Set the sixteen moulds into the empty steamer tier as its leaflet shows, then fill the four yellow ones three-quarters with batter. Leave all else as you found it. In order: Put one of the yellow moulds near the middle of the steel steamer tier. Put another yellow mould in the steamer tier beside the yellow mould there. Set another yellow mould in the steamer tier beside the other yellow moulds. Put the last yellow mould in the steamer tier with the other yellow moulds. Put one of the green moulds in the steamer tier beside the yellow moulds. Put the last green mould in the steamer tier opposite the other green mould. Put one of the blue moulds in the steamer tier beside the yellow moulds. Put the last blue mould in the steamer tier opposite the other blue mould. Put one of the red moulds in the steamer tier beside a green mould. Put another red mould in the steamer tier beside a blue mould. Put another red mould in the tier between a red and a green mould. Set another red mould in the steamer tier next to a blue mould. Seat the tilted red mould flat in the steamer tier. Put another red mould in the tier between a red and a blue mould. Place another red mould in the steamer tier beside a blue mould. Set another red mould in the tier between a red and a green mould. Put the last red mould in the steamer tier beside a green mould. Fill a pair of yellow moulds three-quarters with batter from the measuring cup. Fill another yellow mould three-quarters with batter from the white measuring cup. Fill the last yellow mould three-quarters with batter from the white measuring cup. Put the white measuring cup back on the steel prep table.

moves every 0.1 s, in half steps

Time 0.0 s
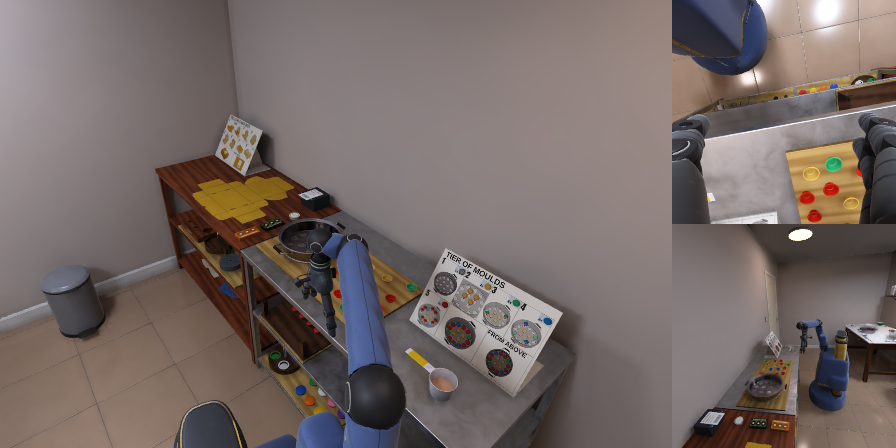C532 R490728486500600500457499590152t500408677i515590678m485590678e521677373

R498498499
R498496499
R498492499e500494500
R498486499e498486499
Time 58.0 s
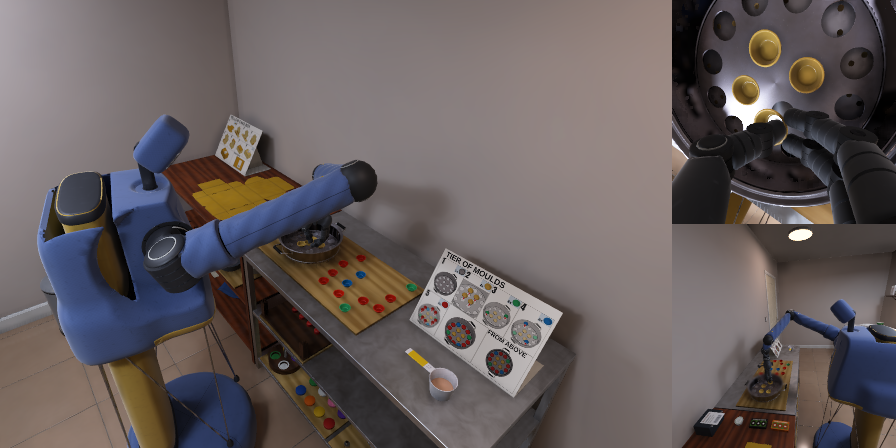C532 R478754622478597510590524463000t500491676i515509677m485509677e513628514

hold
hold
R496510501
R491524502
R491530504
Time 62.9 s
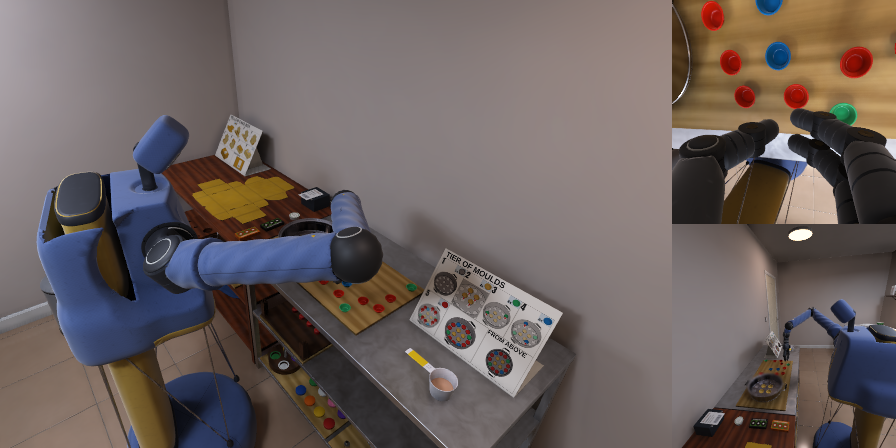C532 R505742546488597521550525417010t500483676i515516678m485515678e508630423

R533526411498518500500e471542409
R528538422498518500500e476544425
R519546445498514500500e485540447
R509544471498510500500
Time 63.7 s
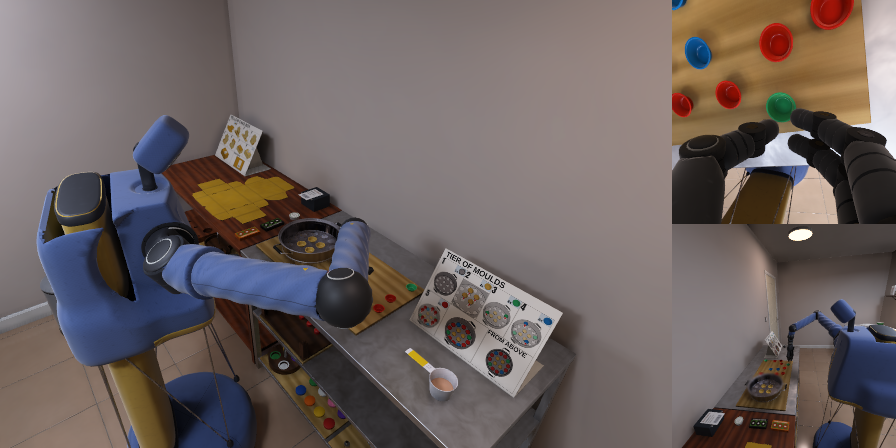C532 R512754527490597522538524411010t500483676i515516678m485515678e503641406

hold
R505514503
R513532505
R511540507
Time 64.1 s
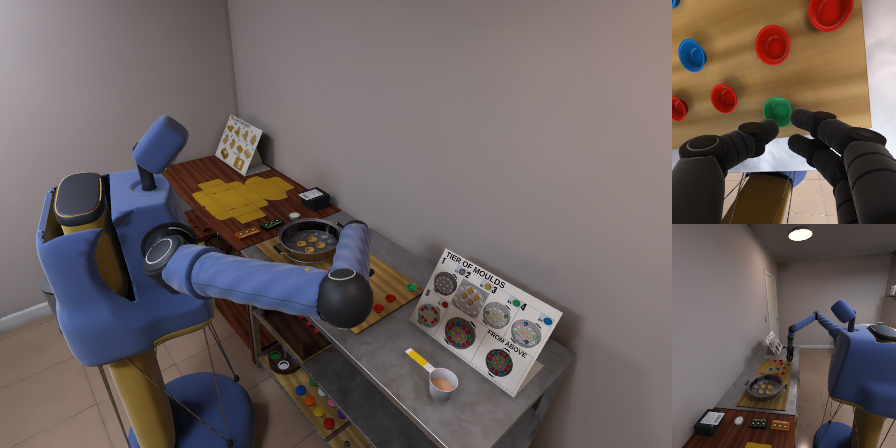C532 R514758528490597522538524410010t500483676i515516678m485515678e505643407

R505540505e509518504
R500534502e507516506
R498524502500502498500e504514501
R495512503
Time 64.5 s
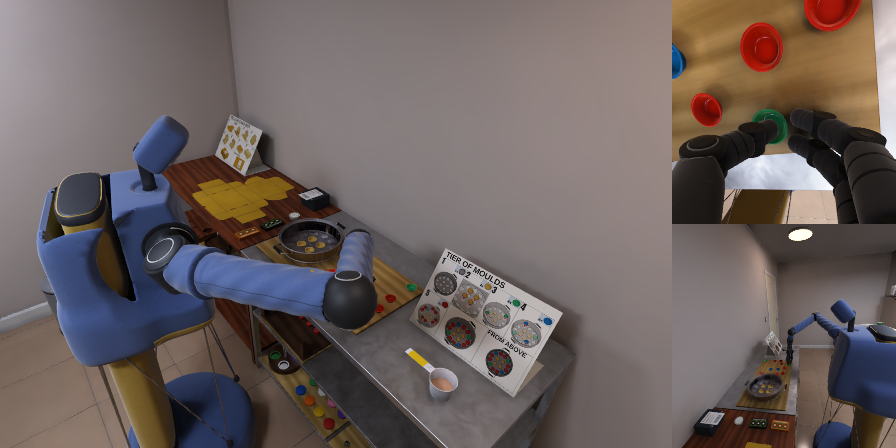C532 R515766528491597522537524410010t500483676i515516678m485515678e506646409

R498502502
Ri500501501m500501501
Rm500502501
Rt500504500i500498501m500498501
Ri500497501m500497501
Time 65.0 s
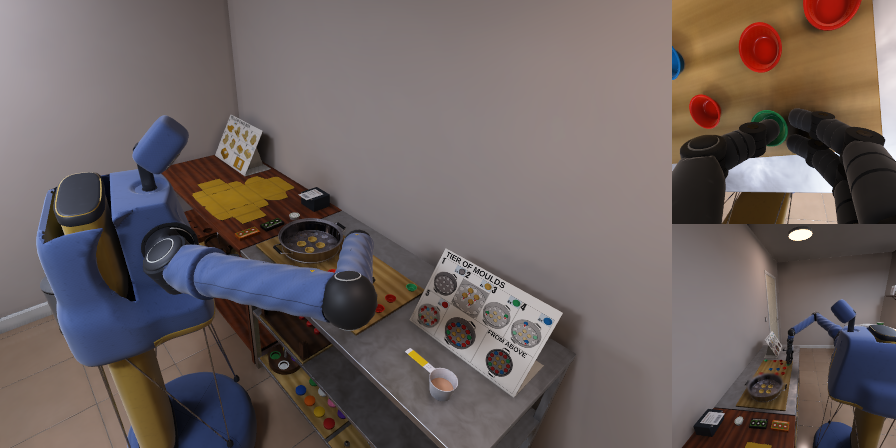C532 R515766528491597522537524410006t500485676i515513677m485513677e507646409

Rt500504500i500497501m500497501
Rt500504500i500496500m500496500
Rt500504500i500496500m500496500
Rt500502500i500499500m500499500
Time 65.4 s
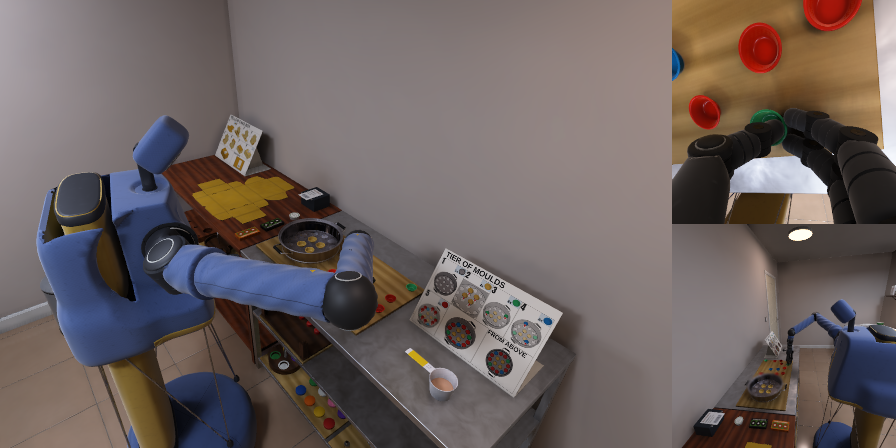C532 R515766529491597522537524410000t500489677i515509678m485509678e507646409

Rt500502499i500499500m500499500
Rt500504498i500498499m500498499
R496494501
R496472501t500504498i500497499m500497499
R498446502
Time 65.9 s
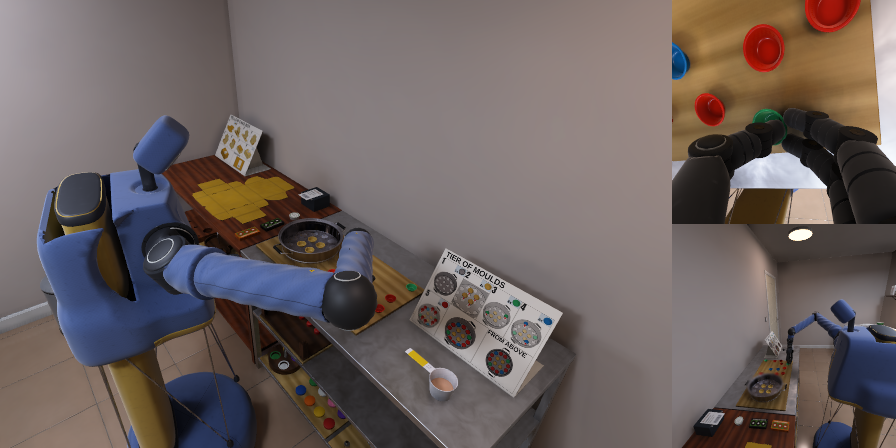C532 R514763529491597522537524410000t500490676i515508677m485508677e506645409

R495422505
R489412514e486460497
R475418537e497454522
R462434559e510458545
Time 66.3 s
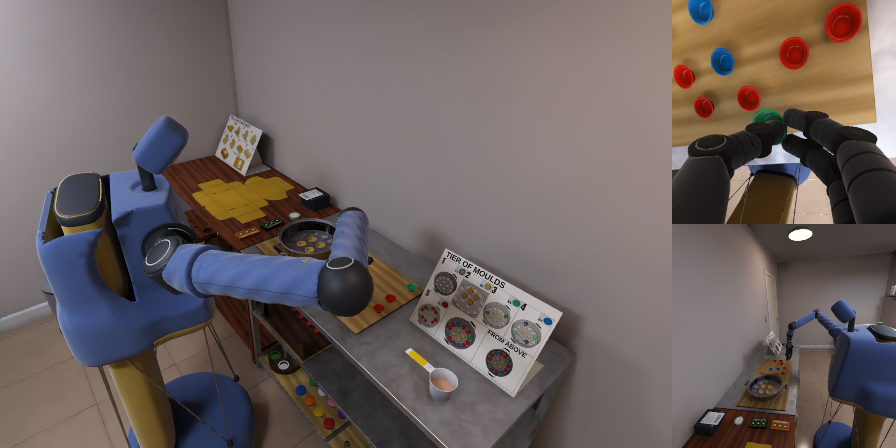C532 R511746534492597523537524410000t500490676i515508677m485508677e504637409

R452454575e521464562
R448470585e525468571
R444484586e527476580
R443490588e526482584
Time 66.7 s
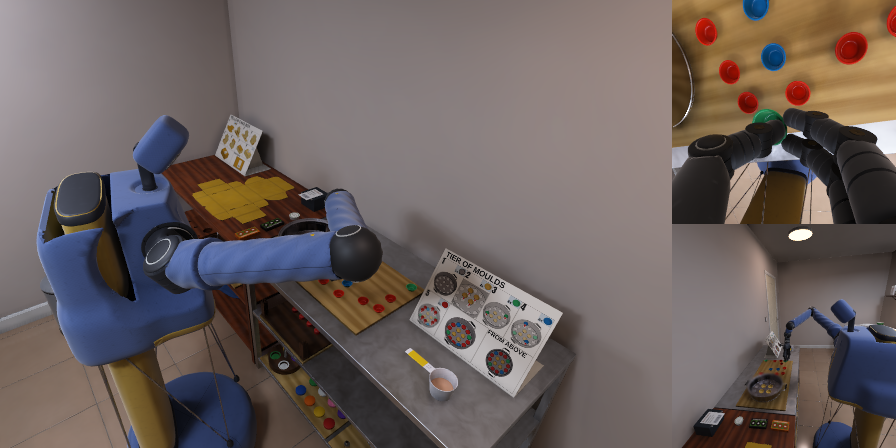C532 R500740552491597522537523410000t500490676i515508677m485508677e509628426

R443492588e525484588
R443494588e523488589
R443494588e518488590
R443496588e516490592
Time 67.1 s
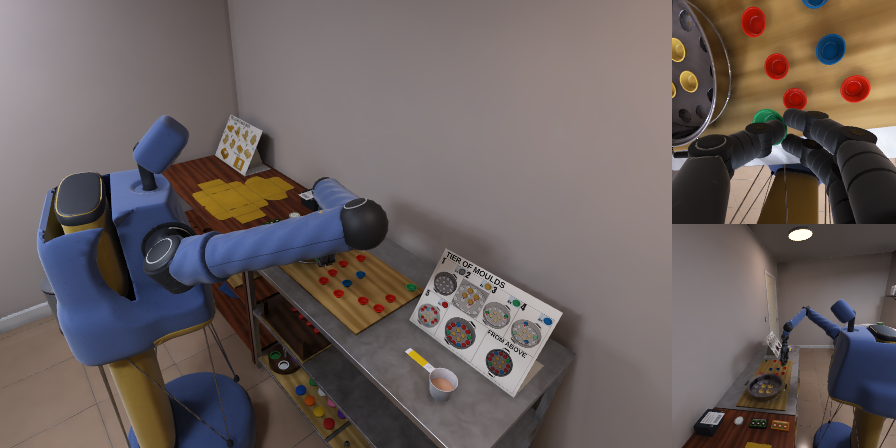C532 R488740571491597522537523410000t500490676i515508677m485508677e514623448

R444494586e512492593
R443494588e509492596
R443494588e505494595
R443494588e501496597
